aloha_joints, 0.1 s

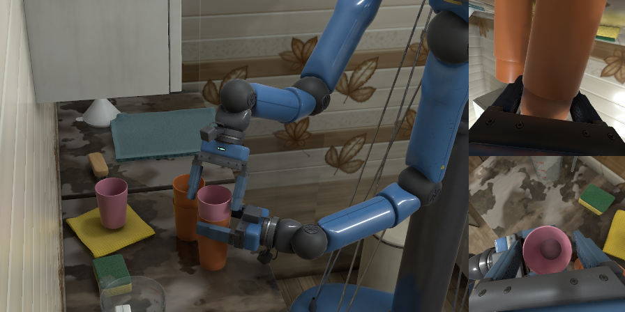R joints -39 38 80 10 -85 165, 576 233 178, 31 47 -83, 83 -56 0, 89. L joints 21 -4 95 92 -50 -90, 584 223 124, 87 -49 4, 50 87 0, 74. Torso joints 718. Camera 840 1440 1073, -21 -82 -54, -97 22 4
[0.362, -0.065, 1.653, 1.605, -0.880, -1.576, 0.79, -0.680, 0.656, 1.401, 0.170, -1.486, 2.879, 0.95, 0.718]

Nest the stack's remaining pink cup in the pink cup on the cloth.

[0.363, -0.065, 1.651, 1.606, -0.880, -1.577, 0.69, -0.679, 0.656, 1.401, 0.170, -1.486, 2.879, 0.52, 0.718]
